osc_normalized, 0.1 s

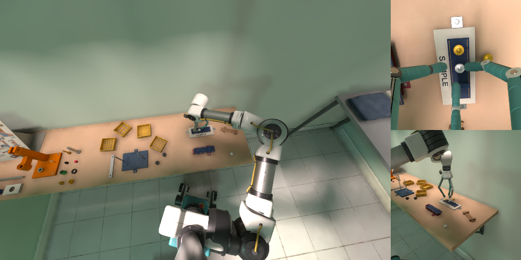R 586 88 69, -1 0 -100, 97 -22 -1, 33, tips 0 -23 199, 20 11 199, -20 12 199. Base. Camera 150 10 955, 42 10 -90, 22 -98 0

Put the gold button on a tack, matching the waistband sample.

[0.086, 0.046, -0.033, 0.000, 0.000, -0.105, 0.62, 0.000, 0.000, 0.000, 0.000, 0.000, 0.000, 0.000, 0.000, 0.000, 0.000, 0.000, 0.000]
